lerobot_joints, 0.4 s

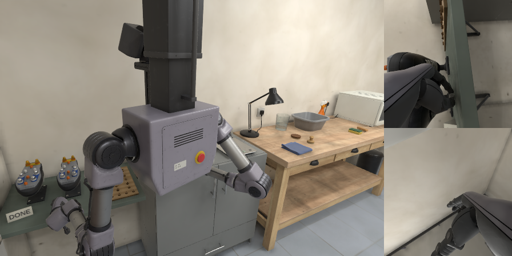R joints -47 18 140 42 64 -153, 237 -423 385, 2 -73 68, 82 40 41, 96, tips 15 -12 123, 26 105 124, 5 106 125, -16 106 122, -40 102 103. L joints -5 10 94 39 -19 -91, 550 326 16, 75 40 -52, -56 81 -19, 1, tips 15 -34 124, 21 -58 126, 5 -44 67, -12 -41 60, -27 -39 54. Torso joints 476. Base. Camera -567 438 813, 69 -64 -34, -67 -74 3
{"right_j1.pos": -46.5, "right_j2.pos": 17.6, "right_j3.pos": 139.6, "right_j4.pos": 41.9, "right_j5.pos": 64.1, "right_j6.pos": -152.6, "right_grip.pos": 100, "right_thumb_x.pos": 15.0, "right_thumb_y.pos": -12.1, "right_thumb_z.pos": 123.1, "right_index_x.pos": 25.9, "right_index_y.pos": 105.4, "right_index_z.pos": 124.4, "right_middle_x.pos": 5.0, "right_middle_y.pos": 106.3, "right_middle_z.pos": 125.3, "right_ring_x.pos": -16.1, "right_ring_y.pos": 106.2, "right_ring_z.pos": 121.7, "right_little_x.pos": -39.7, "right_little_y.pos": 102.0, "right_little_z.pos": 103.2, "left_j1.pos": -4.8, "left_j2.pos": 10.0, "left_j3.pos": 93.6, "left_j4.pos": 39.2, "left_j5.pos": -18.8, "left_j6.pos": -91.3, "left_grip.pos": 1, "left_thumb_x.pos": 14.6, "left_thumb_y.pos": -34.4, "left_thumb_z.pos": 124.4, "left_index_x.pos": 21.4, "left_index_y.pos": -57.8, "left_index_z.pos": 126.1, "left_middle_x.pos": 5.0, "left_middle_y.pos": -43.6, "left_middle_z.pos": 67.1, "left_ring_x.pos": -11.5, "left_ring_y.pos": -41.3, "left_ring_z.pos": 59.8, "left_little_x.pos": -27.4, "left_little_y.pos": -38.7, "left_little_z.pos": 54.0, "t1.pos": 475.8, "forward.pos": 0.0, "left.pos": 0.0, "turn_left.pos": 0.0}

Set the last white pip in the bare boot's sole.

{"right_j1.pos": -46.4, "right_j2.pos": 17.3, "right_j3.pos": 139.5, "right_j4.pos": 41.7, "right_j5.pos": 63.8, "right_j6.pos": -152.4, "right_grip.pos": 100, "right_thumb_x.pos": 15.0, "right_thumb_y.pos": -12.0, "right_thumb_z.pos": 123.1, "right_index_x.pos": 25.9, "right_index_y.pos": 105.4, "right_index_z.pos": 124.4, "right_middle_x.pos": 5.0, "right_middle_y.pos": 106.3, "right_middle_z.pos": 125.3, "right_ring_x.pos": -16.1, "right_ring_y.pos": 106.2, "right_ring_z.pos": 121.8, "right_little_x.pos": -39.7, "right_little_y.pos": 102.0, "right_little_z.pos": 103.2, "left_j1.pos": -5.3, "left_j2.pos": 15.1, "left_j3.pos": 99.5, "left_j4.pos": 34.5, "left_j5.pos": -24.1, "left_j6.pos": -79.1, "left_grip.pos": 0, "left_thumb_x.pos": 15.5, "left_thumb_y.pos": -39.5, "left_thumb_z.pos": 123.4, "left_index_x.pos": 21.4, "left_index_y.pos": -52.1, "left_index_z.pos": 124.2, "left_middle_x.pos": 5.0, "left_middle_y.pos": -43.6, "left_middle_z.pos": 68.1, "left_ring_x.pos": -11.6, "left_ring_y.pos": -40.8, "left_ring_z.pos": 60.3, "left_little_x.pos": -27.1, "left_little_y.pos": -38.6, "left_little_z.pos": 54.2, "t1.pos": 475.9, "forward.pos": 0.0, "left.pos": -0.1, "turn_left.pos": 0.0}
